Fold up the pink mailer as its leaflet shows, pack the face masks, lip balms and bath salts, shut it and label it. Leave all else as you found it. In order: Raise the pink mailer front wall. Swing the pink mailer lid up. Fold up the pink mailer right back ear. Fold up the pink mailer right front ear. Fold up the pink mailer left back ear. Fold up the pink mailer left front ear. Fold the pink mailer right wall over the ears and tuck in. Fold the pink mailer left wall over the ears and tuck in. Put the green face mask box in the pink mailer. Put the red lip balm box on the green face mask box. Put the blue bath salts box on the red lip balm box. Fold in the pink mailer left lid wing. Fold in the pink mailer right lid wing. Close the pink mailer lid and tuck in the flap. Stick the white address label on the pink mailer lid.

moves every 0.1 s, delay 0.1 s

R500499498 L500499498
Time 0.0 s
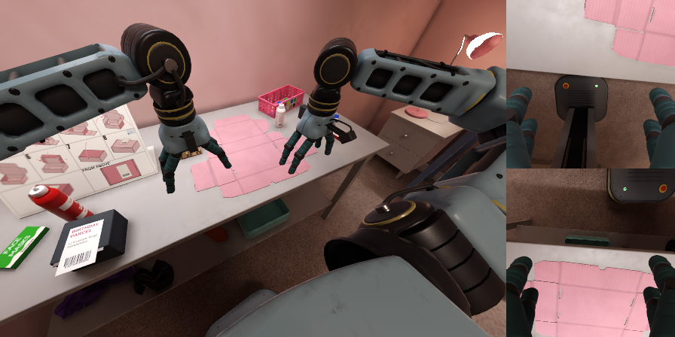C547 R537580332500600500415500447112t519434631i519566631m481566631r481434631e605536298 L470573313500600500585500553112t519566631i519434631m481434631r481566631e418530258 E468547

R500497498 L500497498
R500490498e500491501 L500490499e501491501
R500480499e500481501 L499481499e501481501
R500471499e500472501 L499471499e501473500
R500467498e499470501 L499467498e501470500
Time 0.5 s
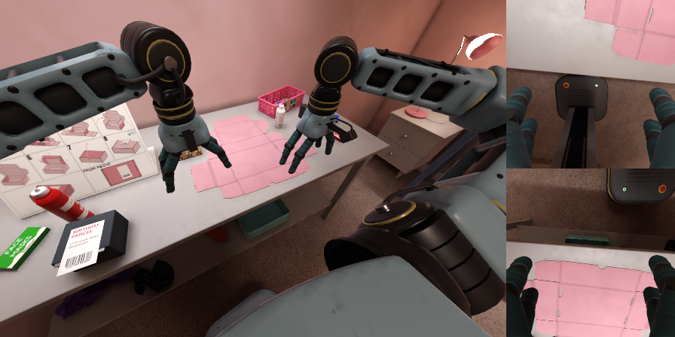C547 R537580332500600500415500447112t519434631i519566631m481566631r481434631e605536298 L470573313500600500585500553112t519566631i519434631m481434631r481566631e418530258 E468547

R500467498e499470501 L500467498e501470500
R500472498e500471501 L500473498e500472501
R500482499e500479501 L500482499e500480500
hold
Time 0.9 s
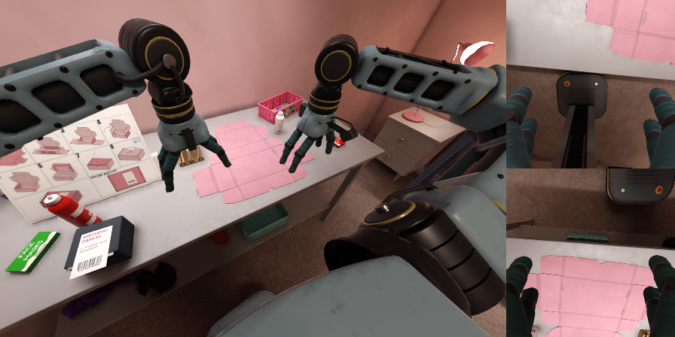C547 R538579332500600500415500447112t519434631i519566631m481566631r481434631e605536298 L470572313500600500585500553112t519566631i519434631m481434631r481566631e418530258 E468547

hold
hold
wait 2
E505500
L500499498 E525499
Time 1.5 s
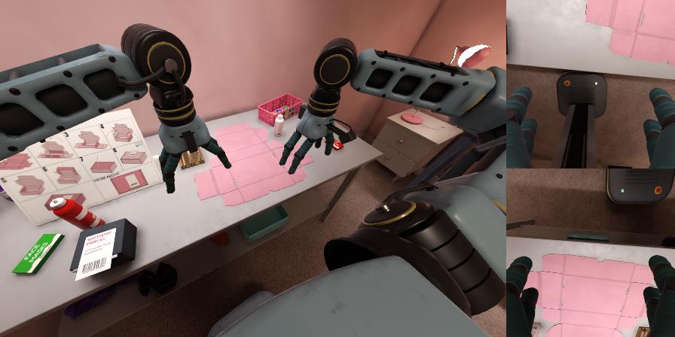C547 R537581332500600500415500447112t519434631i519566631m481566631r481434631e605536298 L470573313500600500585500553112t519566631i519434631m481434631r481566631e418530258 E468547

E557497
E592495
E620493
E633493
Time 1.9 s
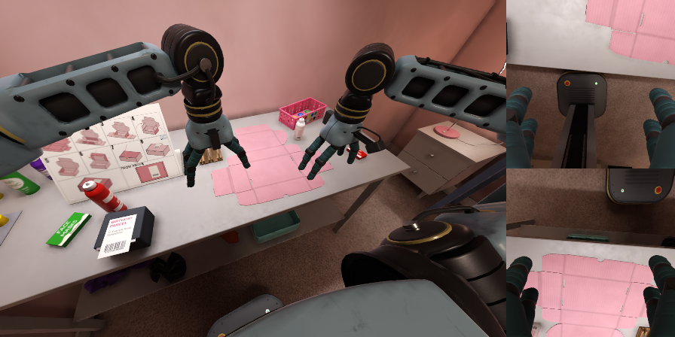C547 R555581324500600500407500463112t519434631i519566631m481566631r481434631e616536278 L485574317500600500593500537112t519566631i519434631m481434631r481566631e424530272 E478547

E630493
E610494
E576496
hold
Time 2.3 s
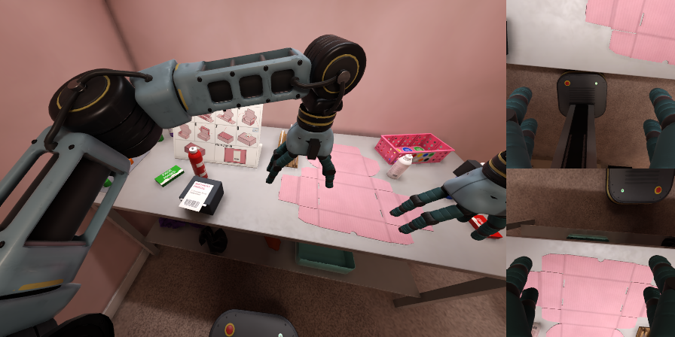C545 R596581283500600500401500515112t519434631i519566631m481566631r481434631e625537213 L532574313500600500599500485112t519566631i519434631m481434631r481566631e457531305 E509545

hold
hold
hold
hold
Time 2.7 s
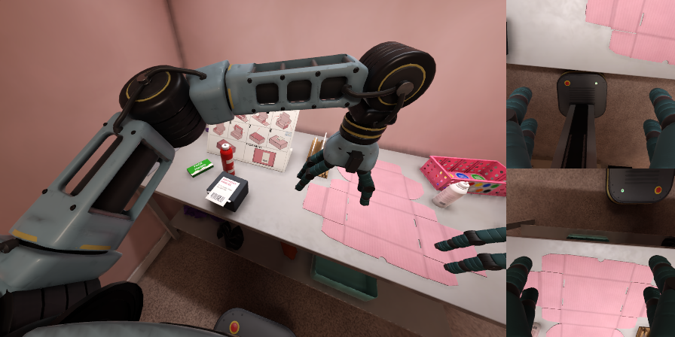C544 R603581269500600500404500529112t519434631i519566631m481566631r481434631e622537195 L544574307500600500596500470112t519566631i519434631m481434631r481566631e468531310 E517545

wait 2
B501497499
B502490498
B504480496
R502500499 B506469495
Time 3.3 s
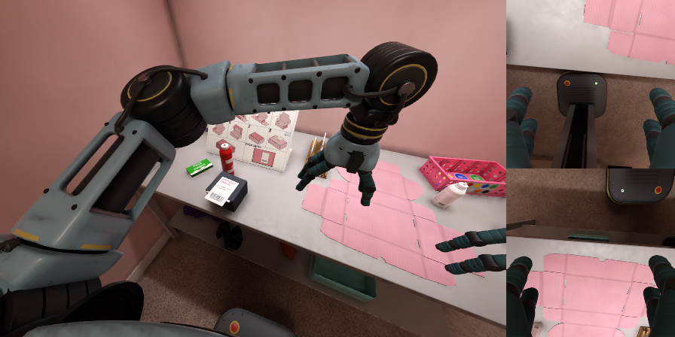C545 R604581269500600500404500530112t519434631i519566631m481566631r481434631e622537195 L545574307500600500596500470112t519566631i519434631m481434631r481566631e469531310 E517545

B508460493
B510452491
B511446490
B512442489
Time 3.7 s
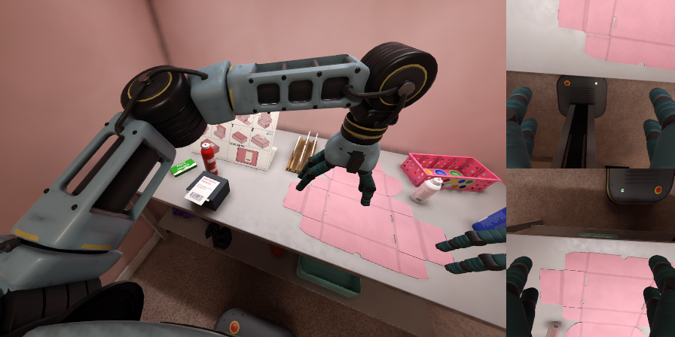C544 R603581269500600500404500530112t519434631i519566631m481566631r481434631e619537196 L545574307500600500596500470112t519566631i519434631m481434631r481566631e466531310 E517545

B512440489
B512439489
B512440489
B511443489
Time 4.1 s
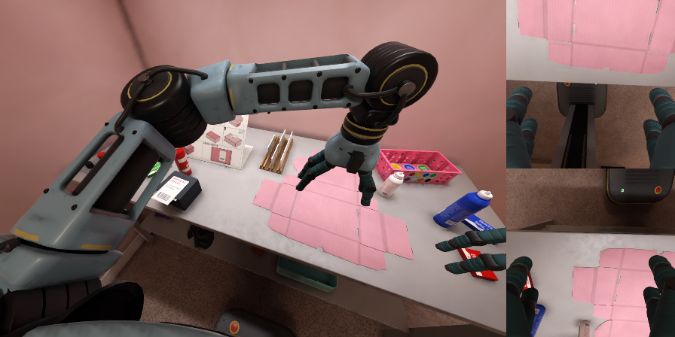C544 R603581269500600500404500530112t519434631i519566631m481566631r481434631e618537196 L544574307500600500596500470112t519566631i519434631m481434631r481566631e465531310 E517545

B510449490
B509456492
B507464493
B505473495
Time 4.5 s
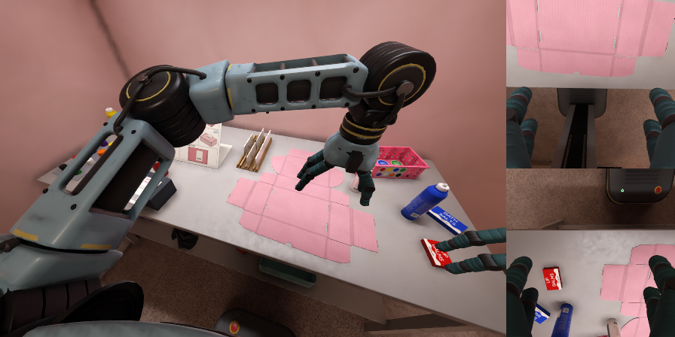C544 R603582269500600500404500530112t519434631i519566631m481566631r481434631e619537196 L544574307500600500596500470112t519566631i519434631m481434631r481566631e465531310 E517545

B503483497
hold
hold
hold
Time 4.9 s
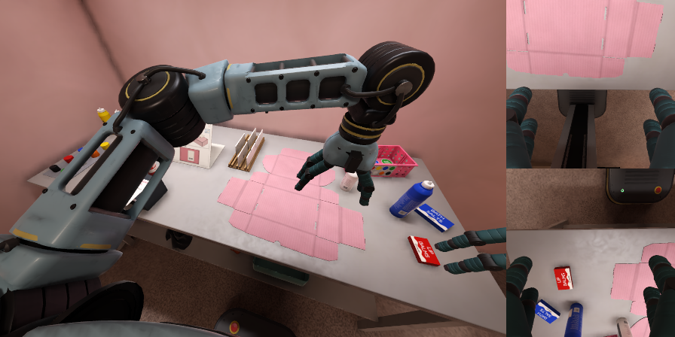C544 R602582269500600500404500530112t519434631i519566631m481566631r481434631e620537196 L544574307500600500596500470112t519566631i519434631m481434631r481566631e467531311 E517545

hold
hold
hold
hold
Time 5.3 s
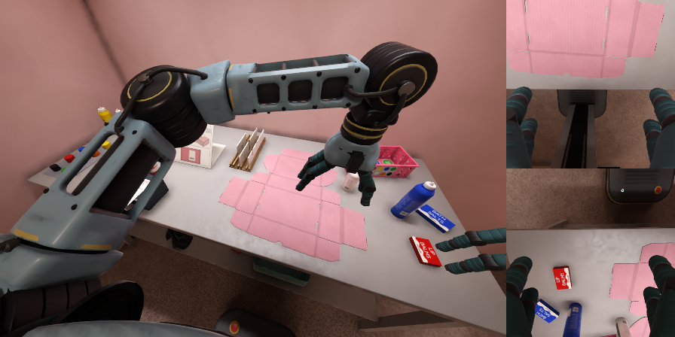C544 R603581269500600500404500530112t519434631i519566631m481566631r481434631e622537195 L544574307500600500596500470112t519566631i519434631m481434631r481566631e469531310 E517545

hold
hold
hold
hold
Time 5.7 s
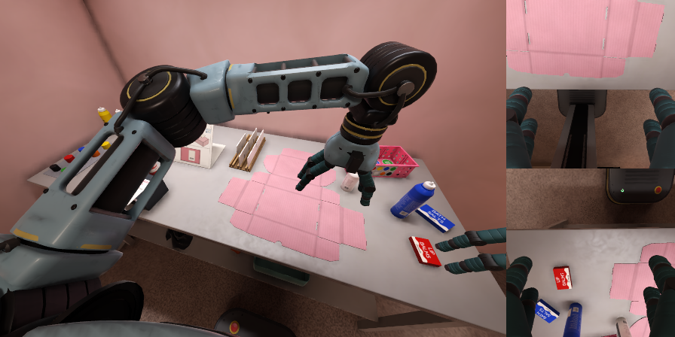C544 R603581269500600500404500530112t519434631i519566631m481566631r481434631e622537195 L544574307500600500596500470112t519566631i519434631m481434631r481566631e469531310 E517545

hold
hold
hold
hold
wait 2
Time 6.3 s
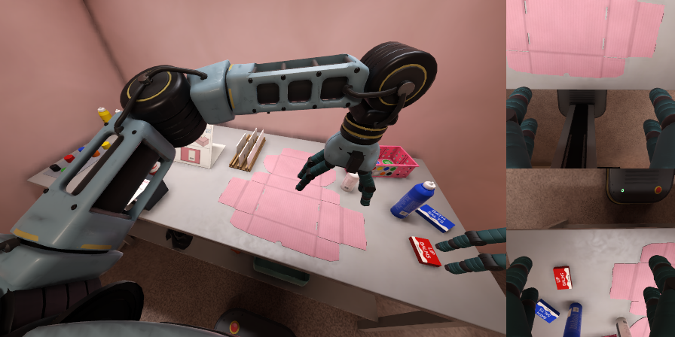C544 R603581269500600500404500530112t519434631i519566631m481566631r481434631e622537195 L544574307500600500596500470112t519566631i519434631m481434631r481566631e469531310 E517545

hold
Re505514503
Re510532510
Re513545514
Re511542516
Re507530512
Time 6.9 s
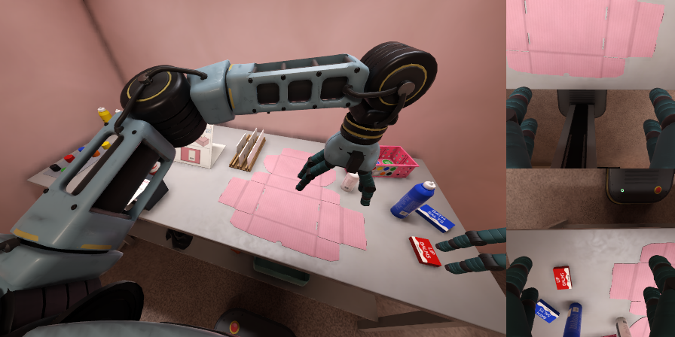C544 R603581269500600500404500530112t519434631i519566631m481566631r481434631e624544197 L544574307500600500596500470112t519566631i519434631m481434631r481566631e469531310 E517545

hold
hold
Re501505504
hold
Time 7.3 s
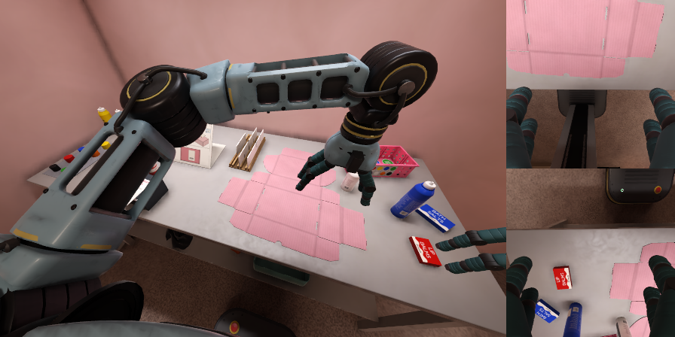C544 R603581269500600500404500530112t519434631i519566631m481566631r481434631e625551200 L544574307500600500596500470112t519566631i519434631m481434631r481566631e468531310 E517545

Re501504503
hold
R497503503501497500500t500505500i500495500m500495500r500505500e501504504 L495504504500493500500t500488500i500512500m500512500r500488500
R494509511501491501500e502506510 L489511512501482501500e497501501
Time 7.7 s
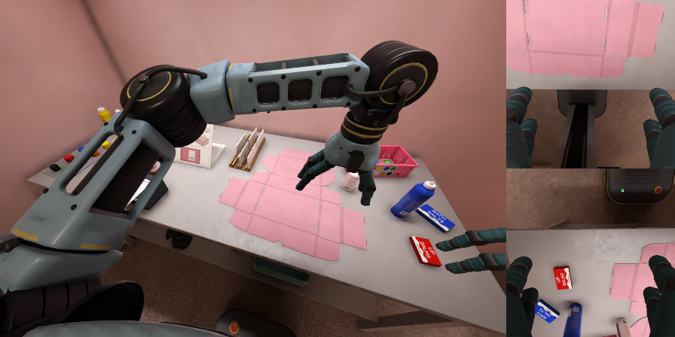C544 R603581269500600500404500530112t519434631i519566631m481566631r481434631e625551200 L544574307500600500596500470112t519566631i519434631m481434631r481566631e469531310 E517545

R491515519502485502500t500505500e503508517 L483519520502470502500t500489500i500511500m500511500r500489500e488504506
R489518525502481502500t500504500i500496500m500496500r500504500e504510522 L480524525502463503500t500489499i500510499m500510499r500490499
R487521529502478502500t500507501i500490502m500490502r500510502e505510526 L478525526502460502500t500489498i500511500m500511500r500489500
R487521529502478501500t500502500i500498500m500498500r500502500 L478525527502459502500t500489494i500511496m500511496r500489496
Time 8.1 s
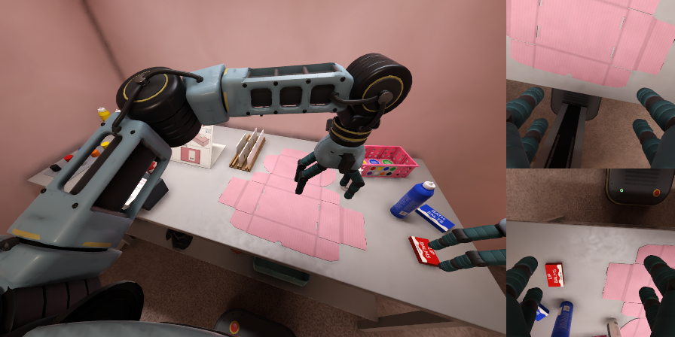C544 R602585273498600501402498520104t519440631i519560631m481560631r481440631e626554204 L541579312498600501600502494089t519552631i519447631m481447631r481553631e465532312 E517545

R487521527503479501500t500508501i500487502m500487502r500513502 L477526527503459503500t500485485i500512489m500512489r500488489
R488520526503480502500t500498499i500502499m500502499r500498499 L478526527503459503500t500484483i500515484m500515484r500485484
R488520525503480502500i500503499m500503499r500497499 L478526527502459503500t500487486i500515484m500515484r500485484
R488521526503480502500 L478526527502459503500t500495494i500511488m500511488r500488488
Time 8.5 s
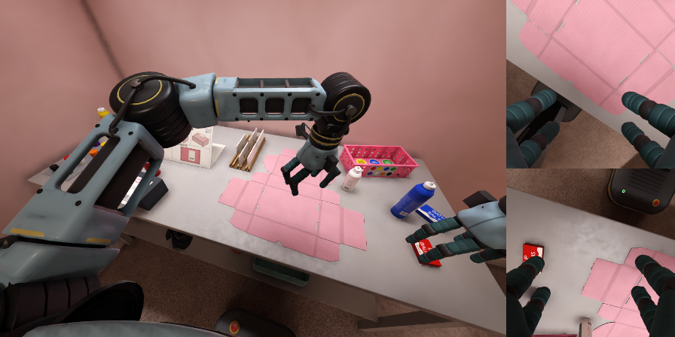C545 R598591282496600503400496496089t519446632i519552633m481552633r481448633e627557212 L534587320495600502593504537055t519533618i519462623m481462623r481538623e461534314 E517545

R488521526503480502500 L478526528501459503500t500498497i500505495m500505495r500495495
R488520527503480502500 L478526528501459504500i500503497m500503497r500497497
R488520526503480502500 L477526528500459504500t500496498i500505498m500505498r500496498
R488520526503480502500 L477526527500458504500t500499499i500501498m500501498r500499498
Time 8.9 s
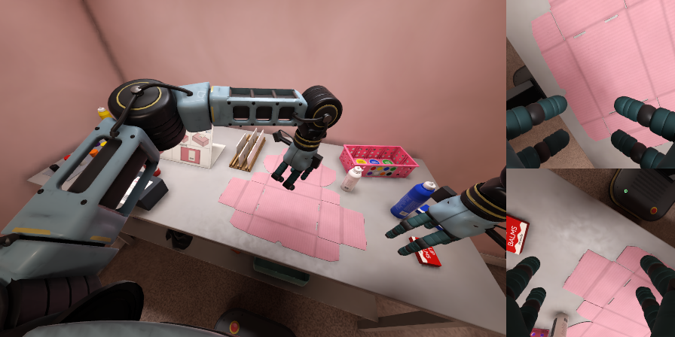C545 R595598290492600504403493475099t519442631i519557631m481557631r481443631e627561219 L528595329491600500568506573038t519527611i519472612m481472612r481527612e457537315 E517545

R489520526503480502500 L477525527500458503500t500496498i500505498m500505498r500495498
R488520526503480502500 L478525527499459503500t500501501i500499500m500499500r500501500
R488521526503480502500 L478526528499459503500t500502501
R488521526503480502500 L478526528499459503500
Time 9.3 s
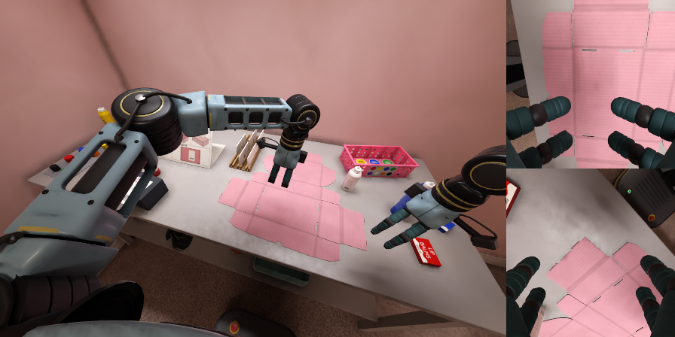C545 R592604298489599504411492455099t519442631i519558631m481558631r481442631e625566226 L521603338488599494529509595032t519524610i519476610m481476610r481524610e455541316 E517545

R489521526503480502500e492509525 L477526528499459503500t500501500
R489520526503480502500 L477526528498459503500i500499500m500499500r500501500
R488519526504480502500 L477526528498459503500
R488520526503480502500 L477526528497459502500
